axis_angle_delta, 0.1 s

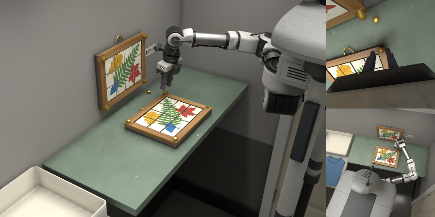R 754 -110 74, 15 1 -99, -1 -100 -1, 30. Base. Camera -57 1033 827, 50 -69 -53, -81 -59 2

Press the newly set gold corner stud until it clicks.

position: 0.1 0.0 -0.6; rotation: 0.01 1.00 0.00 7.3
base: 0.0 0.0 0.0
